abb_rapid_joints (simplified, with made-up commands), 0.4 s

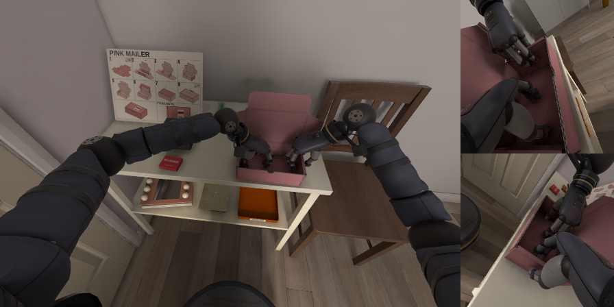R joints 47 35 -32 88 82 -94 -54, 536 -187 801, -1 -2 -100, 3 100 -2, 15, tips 15 34 123, 24 64 125, 6 64 124, -10 41 60, -22 40 55. L joints 72 21 -80 85 82 -56 -15, 543 -42 778, 0 0 -100, -27 96 0, 51, tips 15 -14 125, 24 -80 126, 6 -80 126, -10 -41 66, -21 -39 59. Torso joints 562. Base. Head 6 47. Camera 126 9 1273, 68 7 -73, 10 -99 0
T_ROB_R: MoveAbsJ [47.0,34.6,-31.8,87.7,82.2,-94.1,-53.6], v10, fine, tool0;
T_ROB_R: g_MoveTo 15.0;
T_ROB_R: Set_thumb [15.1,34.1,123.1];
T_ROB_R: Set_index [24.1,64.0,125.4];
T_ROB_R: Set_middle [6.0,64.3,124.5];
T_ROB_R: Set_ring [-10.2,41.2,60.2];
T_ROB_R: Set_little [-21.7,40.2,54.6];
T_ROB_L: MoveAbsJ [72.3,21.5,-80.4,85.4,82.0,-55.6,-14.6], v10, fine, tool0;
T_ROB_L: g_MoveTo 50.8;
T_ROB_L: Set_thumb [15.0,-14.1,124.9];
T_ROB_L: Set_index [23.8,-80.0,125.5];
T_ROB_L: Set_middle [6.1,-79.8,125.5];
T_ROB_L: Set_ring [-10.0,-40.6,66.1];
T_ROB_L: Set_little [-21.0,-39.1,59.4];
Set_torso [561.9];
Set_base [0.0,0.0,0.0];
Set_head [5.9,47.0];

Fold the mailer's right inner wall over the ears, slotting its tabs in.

T_ROB_R: MoveAbsJ [44.5,35.2,-28.3,86.2,86.2,-92.0,-57.0], v40, fine, tool0;
T_ROB_R: g_MoveTo 0.4;
T_ROB_R: Set_thumb [18.1,59.1,112.8];
T_ROB_R: Set_index [21.3,45.3,118.7];
T_ROB_R: Set_middle [5.7,49.2,117.7];
T_ROB_R: Set_ring [-10.5,41.6,60.5];
T_ROB_R: Set_little [-20.7,40.2,53.6];
T_ROB_L: MoveAbsJ [71.5,21.0,-81.1,84.0,82.3,-55.9,-15.6], v30, fine, tool0;
T_ROB_L: g_MoveTo 51.4;
T_ROB_L: Set_thumb [14.0,-15.2,124.2];
T_ROB_L: Set_index [23.5,-79.8,125.5];
T_ROB_L: Set_middle [6.3,-84.2,128.1];
T_ROB_L: Set_ring [-10.0,-40.7,65.7];
T_ROB_L: Set_little [-20.7,-39.2,59.4];
Set_head [5.8,47.0];
